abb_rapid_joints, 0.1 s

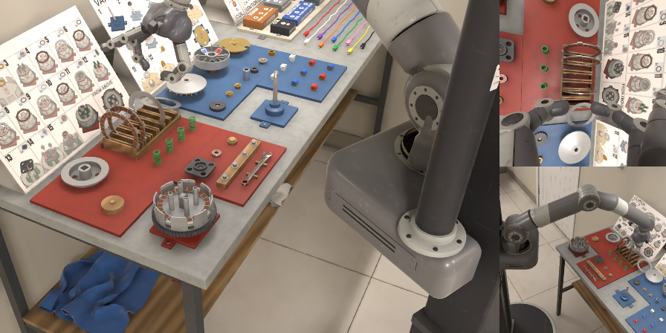R joints 0 54 9 68 2 60 -53, 777 168 173, 10 37 -92, 83 47 28, 33, tips 0 -34 158, 30 125 157, 0 23 160, -30 125 157. Torso joints 872. Base. Camera -388 689 862, 65 -45 -61, -57 -82 1
MoveAbsJ [-0.2,54.5,9.2,67.9,1.9,59.9,-53.5], vmax, fine, tool0;
g_MoveTo 33.2;
Set_thumb [0.0,-33.6,158.0];
Set_index [30.3,124.6,157.1];
Set_middle [0.0,22.8,160.2];
Set_ring [-30.3,124.6,156.9];
Set_torso [872.3];
Set_base [0.0,0.0,0.0];

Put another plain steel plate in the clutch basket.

g_MoveTo 22.6;
Set_thumb [0.0,-27.3,157.9];
Set_index [30.3,124.8,157.0];
Set_middle [0.0,17.8,160.2];
Set_ring [-30.3,124.9,156.6];
